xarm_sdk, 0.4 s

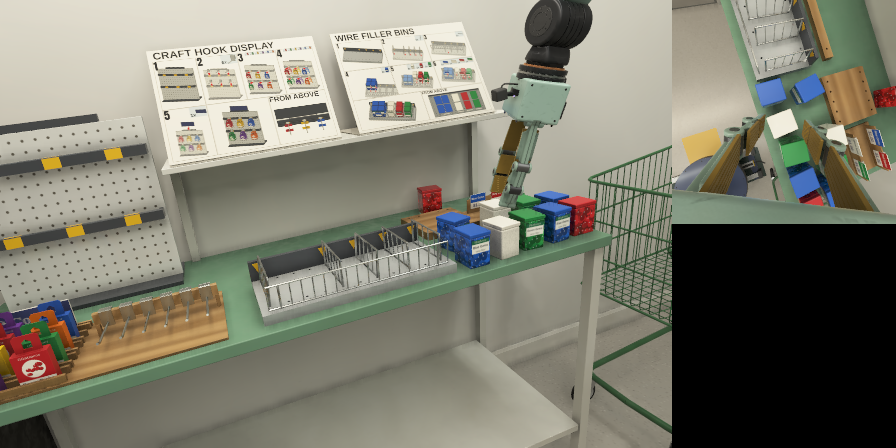R 559 367 161, 21 17 -96, 89 -43 12, 75. Base. Camera -180 981 425, 91 -26 -32, -31 -94 -12
arm.set_servo_cartesian([558.6, 367.0, 161.4, 172.9, -14.2, 66.1])
arm.set_gripper_position(363)
base.move(0.0, 0.0, 0.0)

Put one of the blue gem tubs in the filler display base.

arm.set_servo_cartesian([569.0, 273.6, 157.0, 175.9, -6.5, 79.2])
base.move(0.1, 0.1, 0.0)
